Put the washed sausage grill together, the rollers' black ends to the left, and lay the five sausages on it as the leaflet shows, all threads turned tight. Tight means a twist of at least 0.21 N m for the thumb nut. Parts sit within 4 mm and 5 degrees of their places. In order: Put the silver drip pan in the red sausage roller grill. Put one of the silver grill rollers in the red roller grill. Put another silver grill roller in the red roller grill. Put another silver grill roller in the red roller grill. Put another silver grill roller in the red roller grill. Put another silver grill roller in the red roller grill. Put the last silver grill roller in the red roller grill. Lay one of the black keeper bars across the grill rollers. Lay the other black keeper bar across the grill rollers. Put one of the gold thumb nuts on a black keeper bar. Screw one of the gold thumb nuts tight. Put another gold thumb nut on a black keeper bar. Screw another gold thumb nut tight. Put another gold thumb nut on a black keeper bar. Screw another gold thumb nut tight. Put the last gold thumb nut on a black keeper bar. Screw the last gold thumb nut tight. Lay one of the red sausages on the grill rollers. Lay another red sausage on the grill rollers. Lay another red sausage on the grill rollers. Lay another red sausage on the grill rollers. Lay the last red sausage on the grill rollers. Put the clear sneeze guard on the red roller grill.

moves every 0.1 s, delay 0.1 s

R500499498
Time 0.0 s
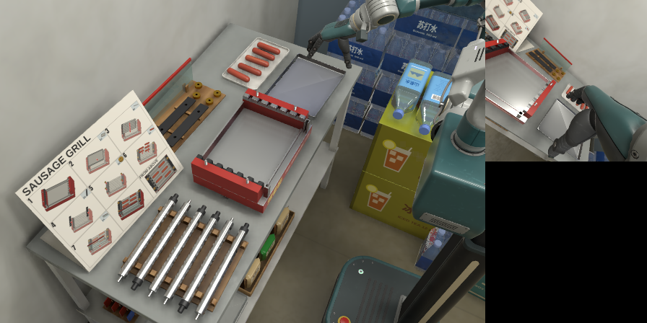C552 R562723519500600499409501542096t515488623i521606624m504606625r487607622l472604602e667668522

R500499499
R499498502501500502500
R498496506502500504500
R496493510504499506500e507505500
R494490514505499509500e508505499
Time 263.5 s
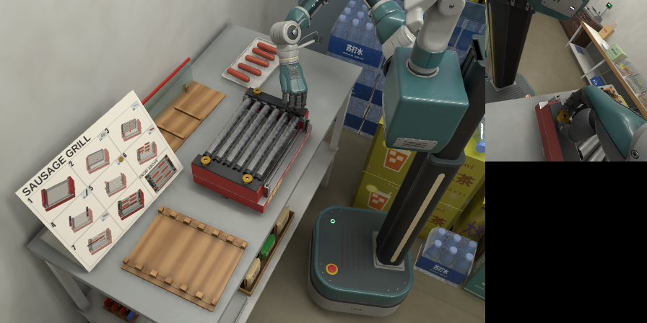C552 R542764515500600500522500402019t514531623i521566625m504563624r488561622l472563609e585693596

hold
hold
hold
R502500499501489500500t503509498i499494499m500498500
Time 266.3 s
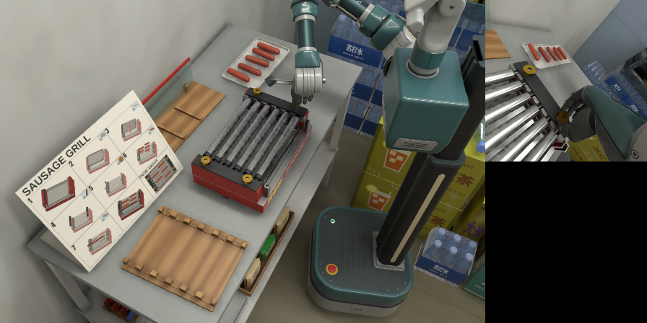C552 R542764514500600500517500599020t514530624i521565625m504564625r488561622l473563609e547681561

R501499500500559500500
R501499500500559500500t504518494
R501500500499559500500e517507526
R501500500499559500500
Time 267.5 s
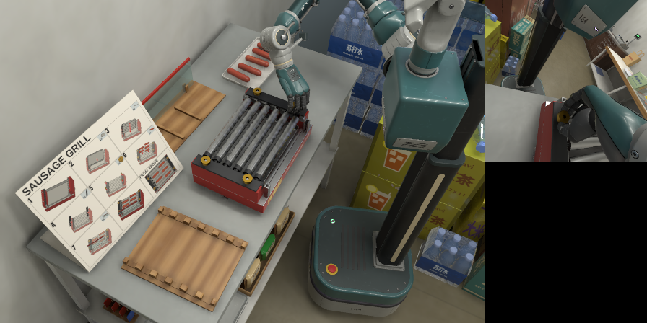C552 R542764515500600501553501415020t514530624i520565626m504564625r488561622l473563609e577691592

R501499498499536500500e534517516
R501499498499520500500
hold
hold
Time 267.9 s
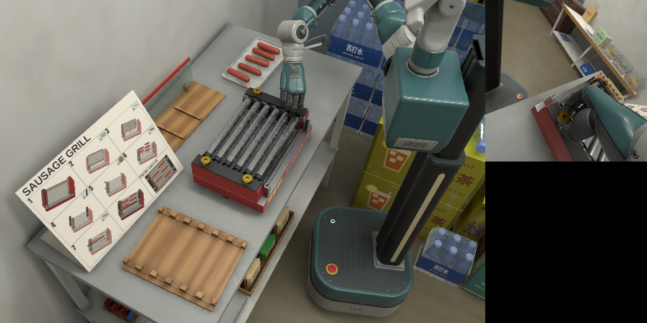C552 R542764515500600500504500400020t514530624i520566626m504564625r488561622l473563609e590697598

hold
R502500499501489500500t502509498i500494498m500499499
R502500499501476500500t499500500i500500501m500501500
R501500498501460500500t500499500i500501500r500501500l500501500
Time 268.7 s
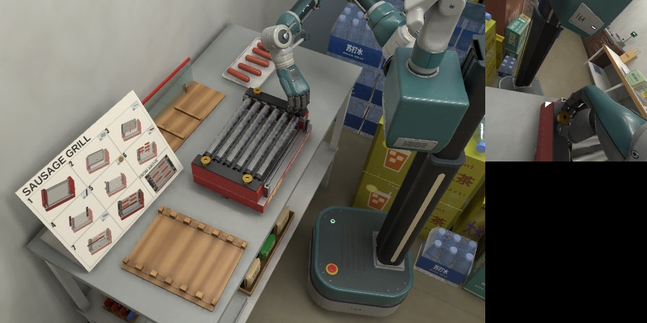C552 R542764515500600500566500425025t514527624i520568626m504566624r488563622l472565609e573696591

R501499498501442500500t500493500m500506501r500509500l500510500e459493467
R501500498501442500500t500496500r500507500
R501500499501442500500t501499500
R501500499501442500500e475493472
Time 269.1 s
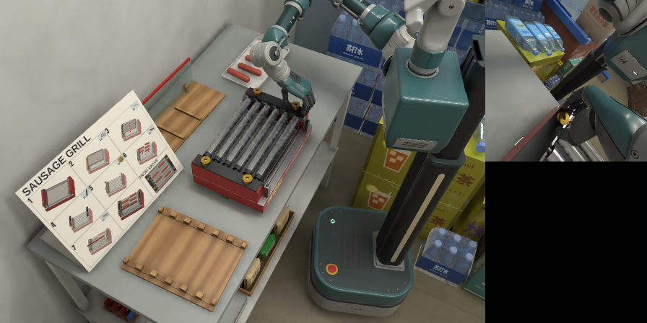C552 R542764515500600500600500496037t514520624i520573626m504572625r488572622l472575609e557694578

R501499499501442501500i500499500e480484471
R501499499501441501500e485478472
R501499499501442501500e491471473
R501500499501442500500e496473481
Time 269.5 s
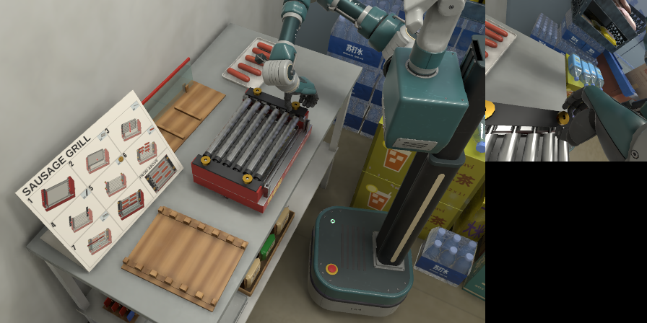C552 R542764515500600500564500577037t515521624i520573626m504572625r488573622l472576609e547685564

R501499499501444500500t500502500i501496500m500497500r500497500l500498500
R501499499501453500500t500508500i501490500m500491500r500491500l500492500
R501499499500466500500t500512500m500488500r500488500l500489500
R501500499500482500500i500493499m500494499r500494500l500490500
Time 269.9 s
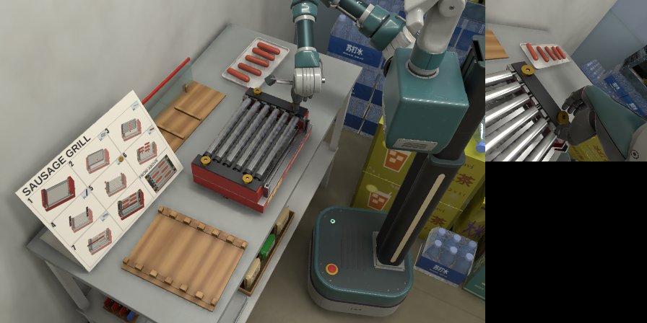C552 R542764515500600500504500600031t515523624i521569626m504569626r488570622l472573609e547681561

R501500498500495500500t500499500m500499500r500494500
R500500498500510500500t500506498i499493498m501500499r500495500l500495500
R500500499500524500500t501514496i499490497m501497499e498501498
R501500499500539500500t502516495i499489497
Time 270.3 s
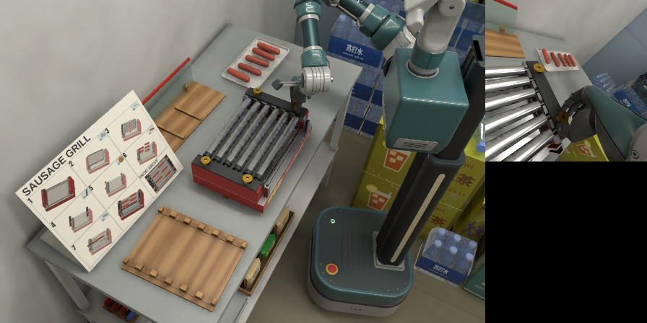C552 R542764515500600500492500600022t515527625i521565626m504563625r488560622l472563609e548681562

R501500499500551500500t503512497i499491498
R501500499500557500500t503514496i499490497
R501499500500558500500t503515495i499488496e508507516
R501500500499558500500t503518494m500496498
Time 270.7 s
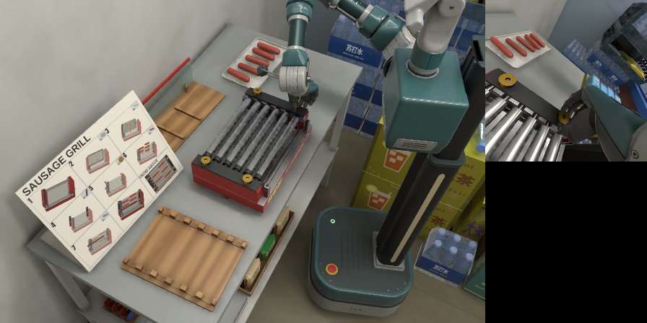C552 R542764515500600500554500584020t514528624i521564626m504563625r488558622l472561609e547684563

R501500500499558500500
R501499500499558500500e521506528
R501499500500558500500m500497499
R501499500500558500500
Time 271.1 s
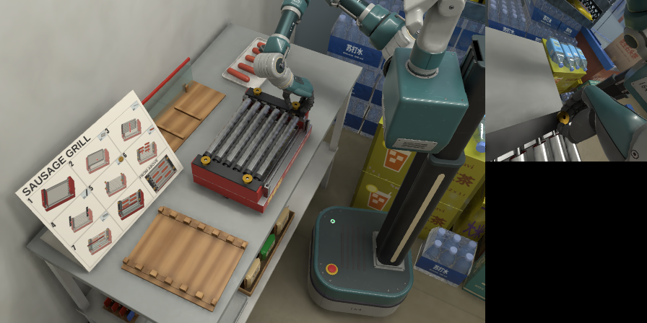C552 R542764514500600500598500520019t514528624i521564625m504562624r488558622l472560609e553686572

R501499500499558500500
R501500500499558501500e543503534
R501500500499558501500
R502499500500558500500t505517495i500487496e552513534
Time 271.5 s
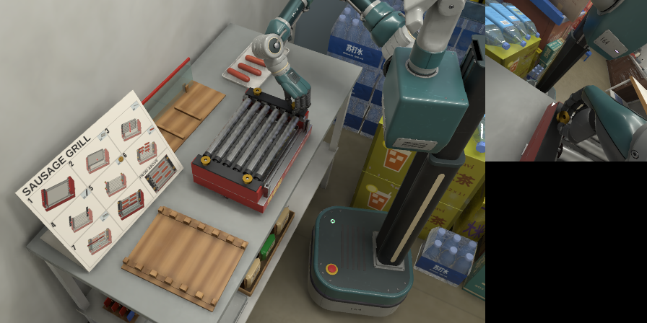C552 R542764514500600500582500443019t514529624i521564626m504563625r488558622l472560609e567688585

R502499500499556500500e554524533
R501500500499547500500
R502499499500535501500e534516516
R502499499500519501500
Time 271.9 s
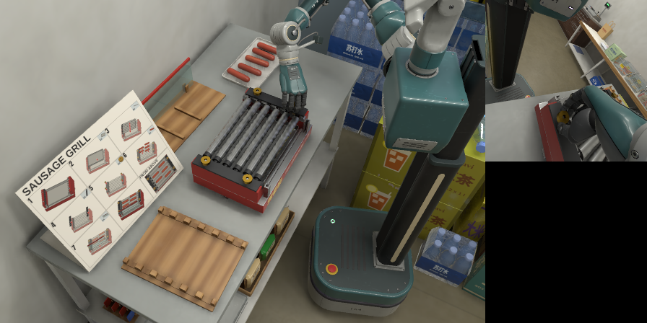C552 R542764515501600500520499402019t514529624i522564626m504563625r488558622l472560609e585694596

R502500499500507501500
hold
hold
R502499499501488500500t503512497i499490497m500497499
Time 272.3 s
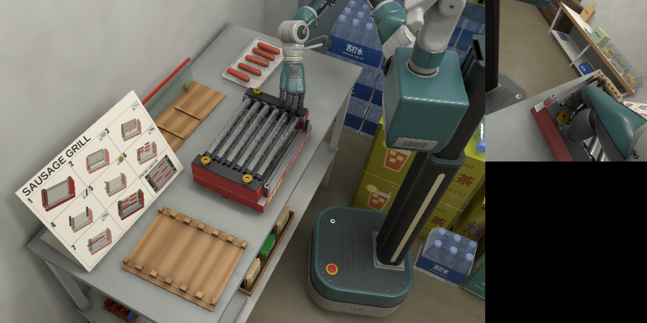C552 R542764515500600500503500400019t515529624i522564626m504563625r488558622l472560609e590696598

R502499499501476500500t501504499i500497499m500499499
R502500499501460500500t500499500i501500500m500501500r500501500l500501500
R502500499500449501500t499499500i500501500m500502500r500502500l500502500
R502500499500442500500t499498500i500501500m500502500r500503500l500503500e451494474
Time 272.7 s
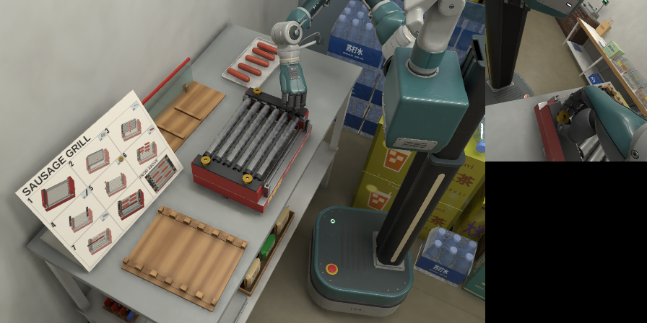C552 R542764515500600500541500409022t515528624i522566626m504564625r488558622l472561609e578696594

R501500498501441500500t499497500i500502500m500502500r500503500l500503500
R501499498501442500500t500494500i500506500m500506500r500507500l500507500
R501499498501442500500t500492500i499506499m500507500r500508500l500510500
R501500499501442500500t500495500r500509500l501510500e464495467
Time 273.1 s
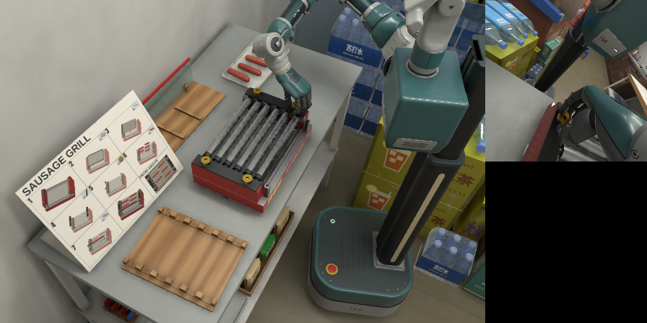C552 R542764515500600500591500458028t514525624i522569626m504567625r488562622l472565610e564694584

R500500499501442500500r500508500l500507500
R501500499501442500500t500500501i500501500
R501500498500442501500e480490473
R501500498500442501500e485480472
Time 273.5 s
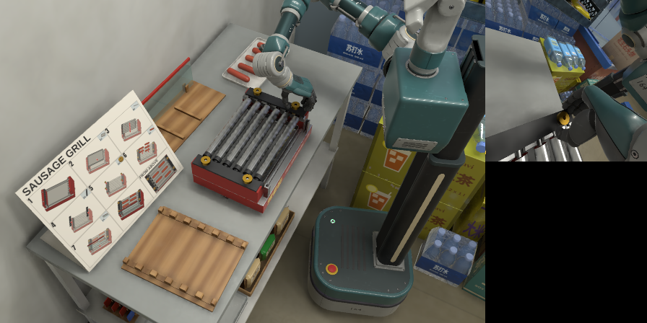C552 R542764515500600500593500536038t514520624i521573625m504572625r488573622l472575610e551692572

R501499498501442501500e491469474
R501499499501442500500e496471478
R501499499501444500500t501505499i500498500m500498500r500496500l500498500
R501500499501454500500t501510499i500493500m500492500r500491500l500492500
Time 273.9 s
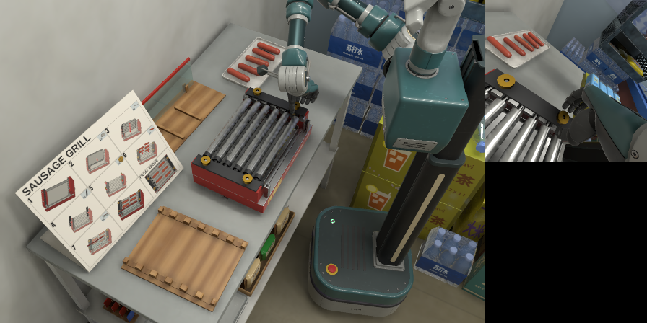C552 R542764515500600500538500593038t514520625i521573625m504573625r488573622l472575610e547682562

R501500499500466500500t500512499i500489500m500489500r500488500l500489500
R501499499500482500500t500507500i500492500m500493500r500496500l500493500
R501499499500495500500t500503499i500501500m500502500r500499499l501498500
R501500499500511500500t500510497i499498499m500503499e499499497
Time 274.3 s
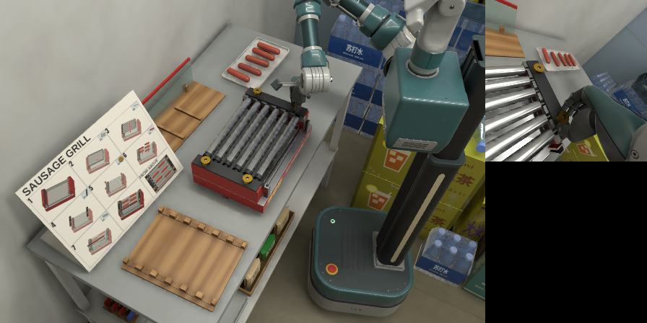C552 R542764515500600500488500599022t516528625i521566626m504564625r488563622l472566610e548680561

R501500499500525500500t501518494i499494497m501500498
R501500499500542500500
R501500500500554500500t502518495i500490497m500495499r500498500l500498500
R501499501500561500500e505508512
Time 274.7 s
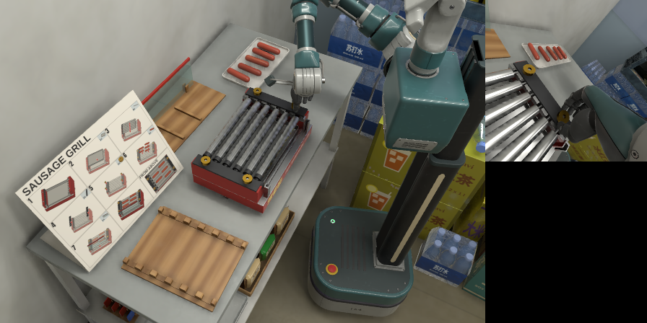C552 R542764514500600500518500598021t515530623i521567625m504566624r488564621l473566610e547681561

R502499501500562500500t502516495
R502499500500563500500t503517495
R502499500499563499500e519507528
R502499500499563499500
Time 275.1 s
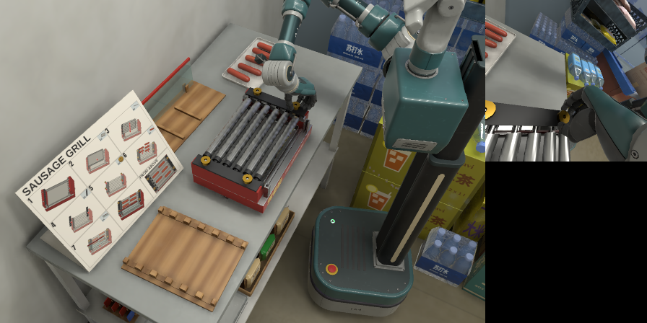C552 R542764514499600500591501542020t514530624i522566625m504564624r488562621l473564610e552685570

R502499500500562500500
R502499500500562500500
R502499499499562500500e542506537
R502500499499563500500t505518494
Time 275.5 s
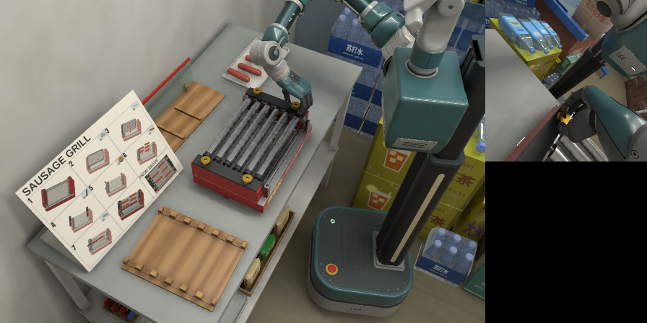C552 R542764515499600501595501470019t513530624i522566625m504564624r488562621l473564610e561687580

R502499499499561500500e551514535
R502499499499551499500e546521530
R502499499499538499500e536521522
R501499498499521500500
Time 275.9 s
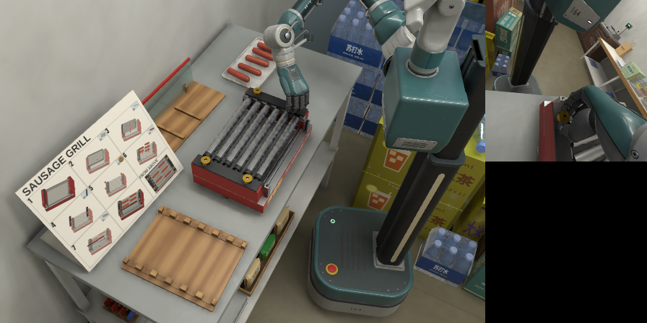C552 R542764515500600501545501410019t514531624i522566625m503564624r488562621l473564610e579691593

Rt506516495
R502499498500502500500
hold
R502499498
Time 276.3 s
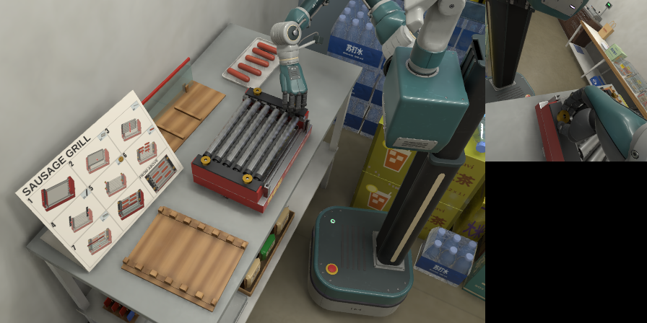C552 R542764515500600500527500404019t515531624i522566625m503564624r488562621l473564610e584694596

hold
R502499498500494500500t502508498i499495499m500498500
R502499498500482500500t499500500i500499500m500500501
R502500498500467500500t500499500i500501500m500501500r500501500l500501500
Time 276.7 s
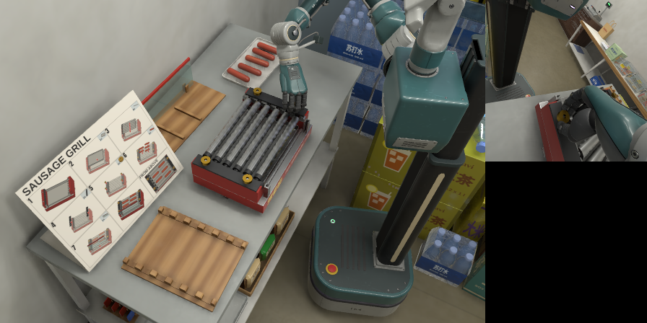C552 R542764515500600500529500404020t516531624i522566625m503564624r488562621l473564610e583694595

R502500498500452500500t500499500i500502500m500502500r500502500l500502500
R501500498501442500500t500499499i500503500m500503499r500503500l500503500
R500500498501438500500t499499500i500504500m500503500r500504500l500504500e451493465
R500500498501438500500t499494500i500505500m500506500r500509500l500510500
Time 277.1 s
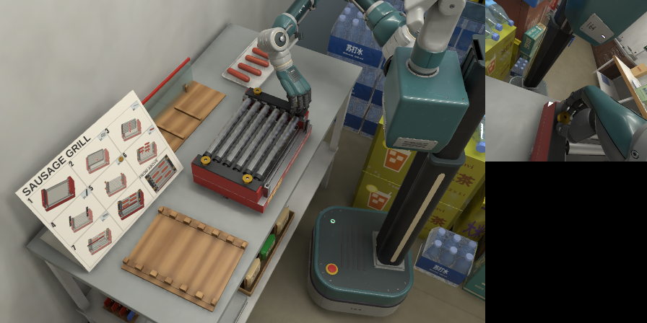C552 R542764515499600500584501446025t516527624i522569625m503567625r488565621l473567610e564693584

R501499498501438499500t499492500i500503500l500508500
R502499499501438500500t499494500
R501500499501438500500t500498500i499500500m501502500e474493469
R501500499501439500500
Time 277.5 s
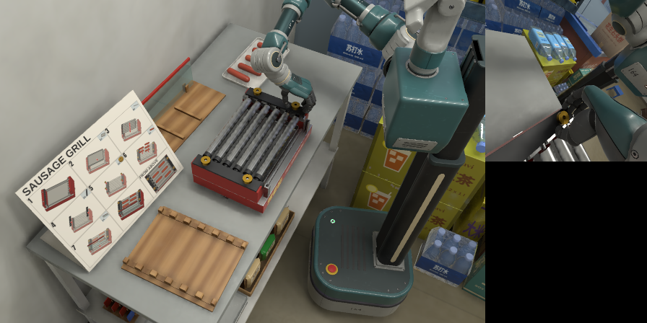C552 R542764515500600500598500518037t515521624i522572625m503572625r488573621l473575610e554691574

R501499498501439500500e485480471
R501499499501439500500e491477476
R501499499501438501500e497469478
R501500499501445500500t500505500i500496500m500495500r500495500l500496500e501476486
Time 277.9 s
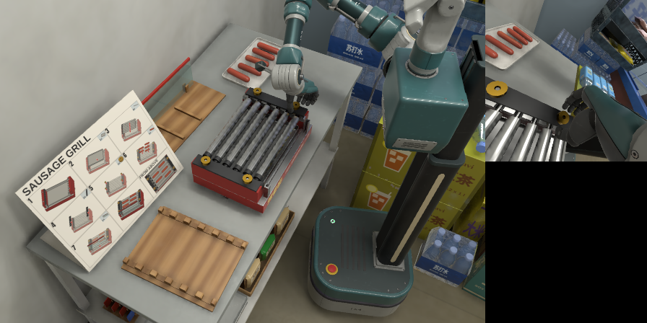C552 R542764515500600499551501586037t515521624i521572625m504573625r488573621l473575610e547684563

R501499499501456500500t500511500i500490500m500490500r500490500l500491500
R501499499501472500500t500511500i500489500m500489500r500489500l500490500
Rt500502500i500499500m500501500r500496500l500495500
R501499498500504500500t500507498i500498499m500501500r500498500l500497499
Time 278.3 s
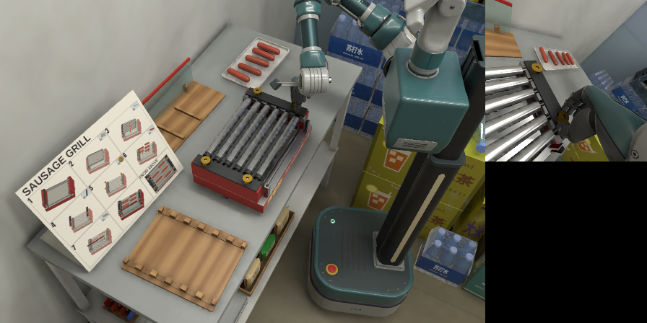C552 R542764515500600500490500599022t515528624i521566626m504564625r488565621l473567610e548678560

R500500498500518500500t501515495i500494497m500500499
R500500499500534500500t501518494i500491497
R501500500500549500500t502516495m500497499e499506504
R501499500500558500500t504517495i499489497m500496499r500498500l500499500
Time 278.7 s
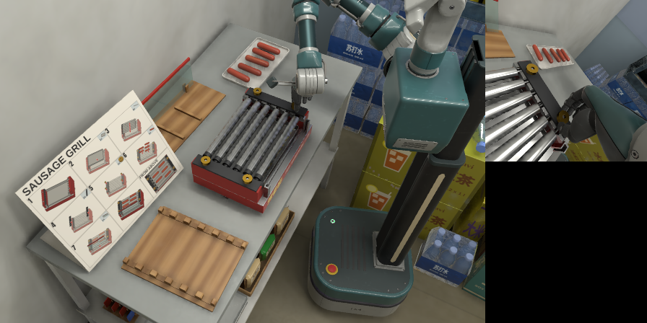C552 R542764514500600500510500599020t513530623i521566625m504564624r488563621l473564609e547679559

R501499500500562500500t505516495
R501499500499563500500t505517495l500498500e512509522
R502499500499563500500
R502499500500563500500
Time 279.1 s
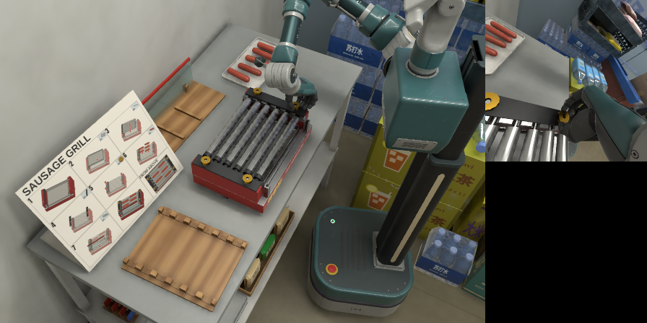C552 R542764514500600500580500560019t513530623i521565625m504563624r488561621l473563609e549682564

R502500500500563500500e527507534
R502500500499563500500
R502499500499563500500
R502499500499563500500e546517541
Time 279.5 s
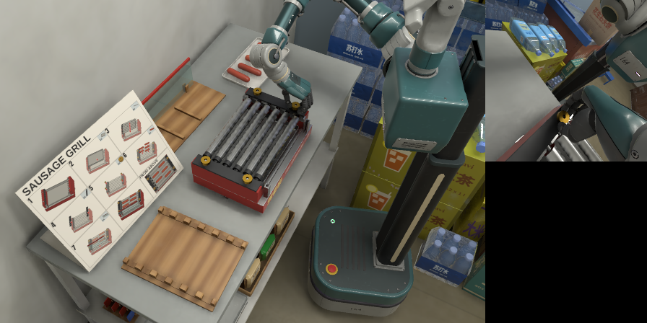C552 R542764514499600501598501478019t514530624i521565625m504563624r488561621l473562609e559684577

R502500500499563499500t506518494e552522541
R502500500499557500500e551522535
R502499499499546500500
R502499499499530500500e528512514
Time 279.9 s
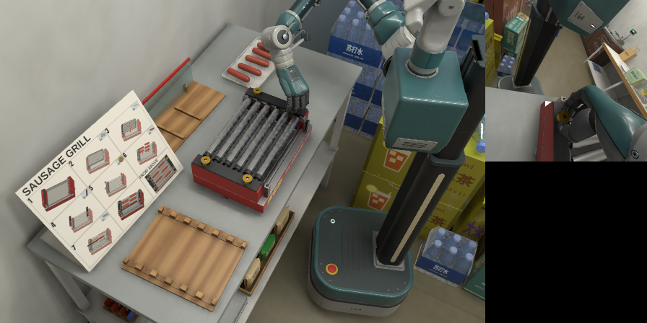C552 R542764515500600501549501413018t513531623i521566625m504563624r488561621l473562609e578691592

hold
R502500498500504500500
hold
R502499498
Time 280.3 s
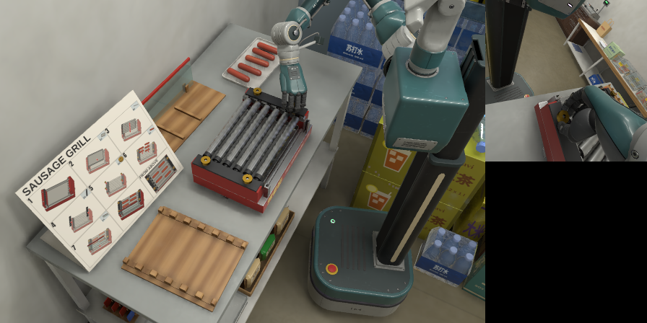C552 R542764515500600500525500403018t514531623i521566625m504563624r488561621l473562609e584694596

R502499499500498500500t504513496i500491498m500498499
R502499499500488500500t501504499i500497499m500499500
R502500498500475500500t500499500i500501500m500501500r500501500l500501500
R502500498501459500500t500498500m500501500r500502500l500502500
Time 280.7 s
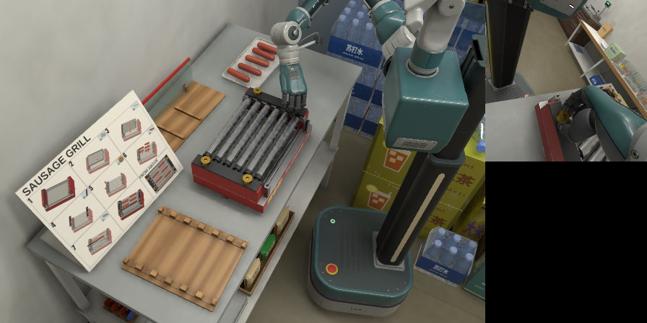C552 R542764515500600500530500405019t515531624i521567625m504563624r488561621l473562609e583694595

R502500499501446500500t500499500i500502500m500502500r500503500l500503500
R501500498500439500500t500498500i500502500m500503500r500503500l500503500e451496469
R501500498500438499500t500494500i500506500m500506500r500507500l500507500
R501499498501438500500t499493500i500504500m500507500r500509500l500510500
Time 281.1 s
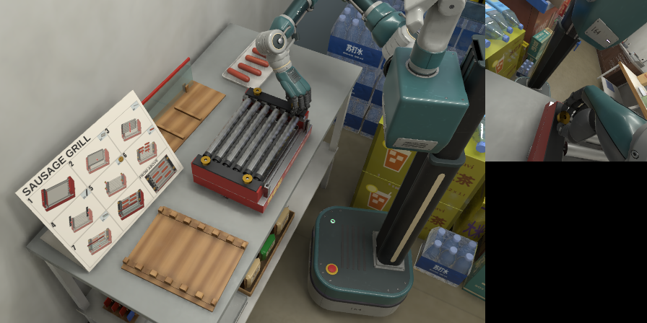C552 R542764515499600500583500445025t515527624i521568625m504566625r488564621l473565609e567693586

R501499499501438500500t500494500r500508500e464493464
R501499499501438500500t500497500
R501500499501438500500
R501500499501438501500e482491474
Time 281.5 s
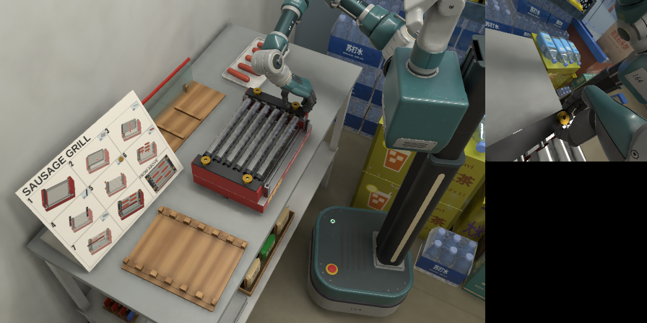C552 R542764515500600499596500527037t515521624i521572625m504572625r488573621l473575609e552690572

R501500499501438501500m500500501e488478474
R501499499501438501500e494474478
R501499498501440501500t500502500i500498500m500498500r500498500l500496500e500471481
R502499499501451500500t500508500i500492500m500493500r500492500l500491500
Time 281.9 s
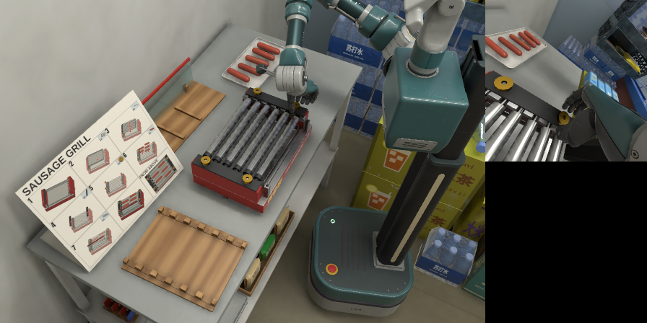C552 R542764515500600500531500595037t515520624i521572625m504573625r488573621l473575609e547681561

R501499499501464500500t500511500i500489500m500488500r500489500l500488500e504487497
R501500499500480500500t500510500i500490500r500490500l500495500
R500500499500494500500t500499501i500501500m500495500r500495500l500496500
R501500499500511500500t501505499i500497499m500500499r500496500l500497500
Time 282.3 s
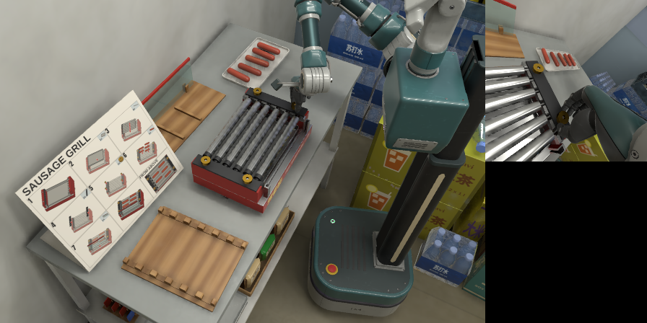C552 R542764515500600500488500599022t515527624i521565626m504563626r488563621l472565609e548677560

R501500498500525500500t502516495i499491497m500498498
R501500498500540500500t502521493i499488497m501497498
R501500499500552500500i499488496m501496498e500506506
R501500500500558500500t502520494i499485496m501493498r500498500l500498500
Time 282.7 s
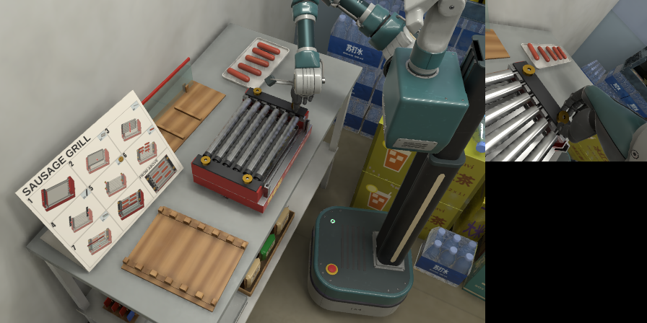C552 R542764514500600500518500598020t515529624i521566626m504563625r488559621l472562609e547679559

R501499500499559500500t503523492i499483495
R501499500499559500500t504526490i499482494m500492497e513507523
R501500499499559500500t505528489
R501500499500559500500
